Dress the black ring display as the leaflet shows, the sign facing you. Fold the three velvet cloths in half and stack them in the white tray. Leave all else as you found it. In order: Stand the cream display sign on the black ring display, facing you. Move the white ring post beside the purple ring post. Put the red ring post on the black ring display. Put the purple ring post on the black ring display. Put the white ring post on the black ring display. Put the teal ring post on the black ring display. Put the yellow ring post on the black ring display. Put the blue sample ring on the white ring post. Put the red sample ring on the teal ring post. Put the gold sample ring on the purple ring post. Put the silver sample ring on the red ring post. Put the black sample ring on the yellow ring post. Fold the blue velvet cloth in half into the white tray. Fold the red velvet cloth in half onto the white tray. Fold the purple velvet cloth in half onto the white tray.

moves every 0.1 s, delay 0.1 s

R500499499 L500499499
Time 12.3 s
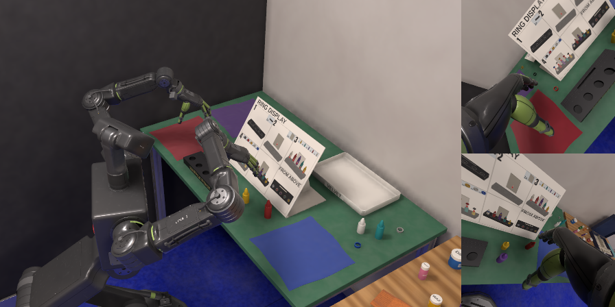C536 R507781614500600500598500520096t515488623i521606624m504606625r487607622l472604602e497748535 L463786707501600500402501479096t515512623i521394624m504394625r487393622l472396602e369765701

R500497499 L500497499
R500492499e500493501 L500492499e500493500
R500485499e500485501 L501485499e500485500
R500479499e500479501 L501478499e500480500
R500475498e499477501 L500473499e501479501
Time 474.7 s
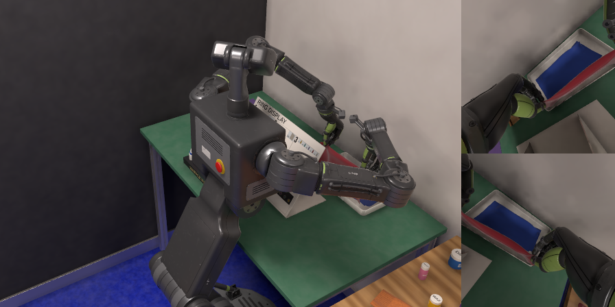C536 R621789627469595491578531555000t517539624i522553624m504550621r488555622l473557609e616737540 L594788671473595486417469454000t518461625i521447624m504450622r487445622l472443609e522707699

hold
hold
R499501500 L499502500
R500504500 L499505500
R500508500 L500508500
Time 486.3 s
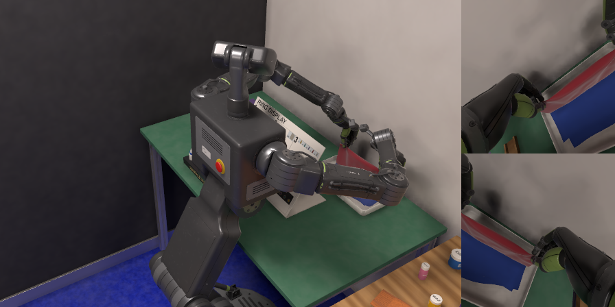C536 R643801640488599504582507557000t517539624i522553624m504550621r488555622l473557609e615743549 L615800684493600498413493451000t518461625i521447624m504450622r487445622l472443609e529721696

R491509495498500503500 L491509495498500503500
R490509495498500503500 L491509494499500503500
R491509494498500503500 L490509494499500503500
R491509494498500503500 L490509494498500503500e502503499
R491509494498500502500 L491509495498500503500e502502498
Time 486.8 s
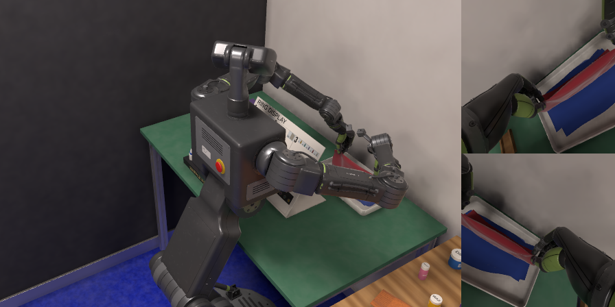C536 R639806638483598501581514557000t517539624i522553624m504550621r488555622l473557609e614745548 L611805682487599495414487452000t518461625i521447624m504450622r487445622l472443609e529723696

R492508495498500502500 L493507495499501502500
R495505496 L494505496499500502500
R497502498
hold
L499499500
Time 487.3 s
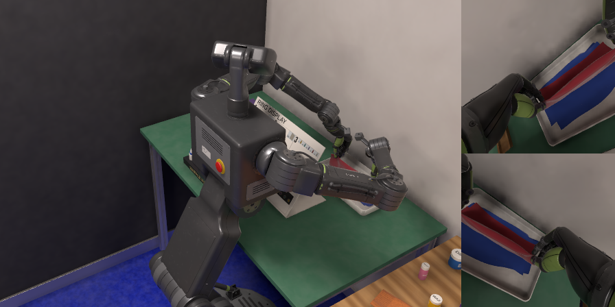C536 R636810636480598499581517557000t517539624i522553624m504550621r488555622l473557609e614746547 L608808680484598493414483452000t518461625i521447624m504450622r487445622l472443609e529724696

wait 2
R501496501 L500496501500500499500
R502493502501500499500 L502493502501500498500
R505490504502500498500 L505490503502500498500
R507488504502500497500 L507489504502500497500
R507487505502500496500 L508488505502500496500
R507488505502500497500 L507488505502500497500
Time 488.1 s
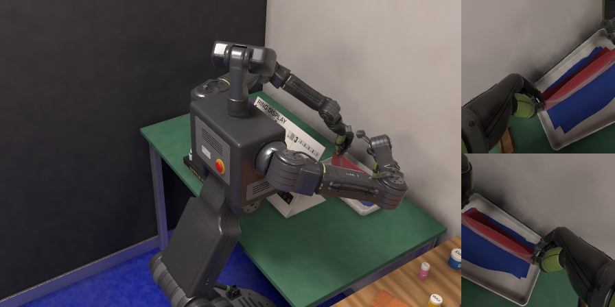C536 R638806637483598501581514557000t517539624i522553624m504550621r488555622l473557609e614745547 L611805681487599495413486452000t518461625i521447624m504450622r487445622l472443609e529723696

R507488505503500497500 L507487505502500497500
R507487504503500497500 L507487504501500496500
R507487504502500497500 L507488505501500497500
R507488504502500497500 L506489505502500497500
R506490505 L506490504
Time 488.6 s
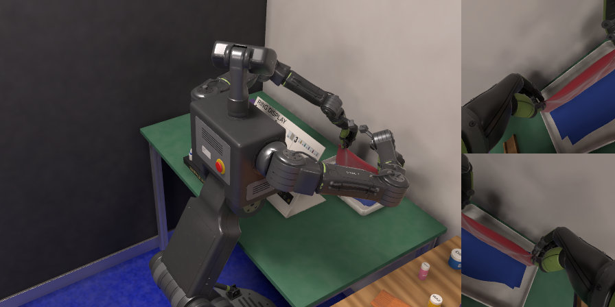C536 R643800640488599505581507558000t517539624i522553624m504550621r488555622l473557609e615743548 L615799684493600498413493451000t518461625i521447624m504450622r487445622l472443609e529721696

R506491504501500498500 L506491504501500498500
R506494505501500498500 L507494504501500498500
R506497504501500498500 L506497504501500498500
R506499504501500498500 L506499504501500498500
R506499504502501498500 L505500504501500498500
